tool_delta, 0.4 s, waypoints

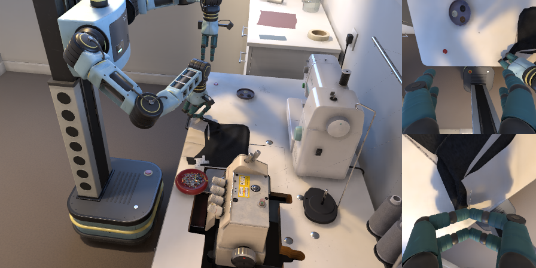R 3 831 1189, -3 100 3, -76 0 -65, 0, tips 19 -5 110, 19 6 110, -19 6 110, -19 -6 110. L 50 621 1364, 0 100 0, -13 0 -99, 112, tips 19 66 131, 19 -66 131, -19 -66 131, -19 66 131. Camera 839, 2 61 79, 100 -3 0

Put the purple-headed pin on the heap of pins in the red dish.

R498500478t500504497i500494497m500494496r500506496 L500500500500500500500
